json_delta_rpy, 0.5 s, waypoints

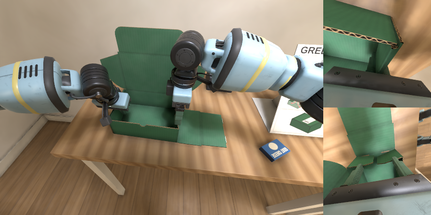R 504 -55 950, 1 1 -100, -99 13 0, 84. L 554 164 887, 34 -5 -94, 15 99 0, 9. Base. Head 1 47. Camera 193 0 1302, 68 1 -73, 1 -100 0

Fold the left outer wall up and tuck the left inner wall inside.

{"right": {"position": {"x": 0.8, "y": -1.3, "z": -13.0}, "rotation": {"roll": -0.7, "pitch": 0.1, "yaw": 0.4}, "grip": 0.77}, "left": {"position": {"x": 8.0, "y": -0.4, "z": -22.4}, "rotation": {"roll": 0.0, "pitch": 0.0, "yaw": -0.5}, "grip": 0.06}, "head": {"pan": 0.1, "tilt": 0.1}}
